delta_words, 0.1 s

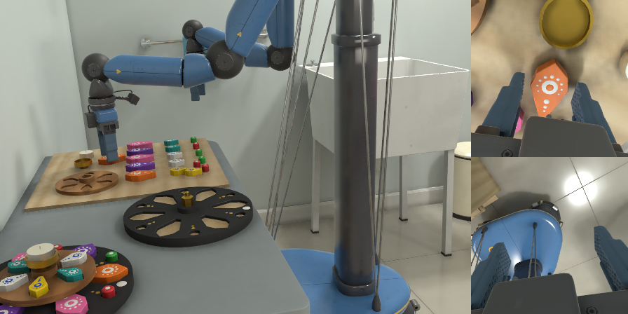R -153 328 1831, 0 100 0, 14 0 99, 94. L -355 374 1296, 0 100 0, -46 0 89, 54. Base. Camera 1207, -2 30 95, 100 6 0

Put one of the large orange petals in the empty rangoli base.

R right 0 L down 7 tipaway 0 B500500500
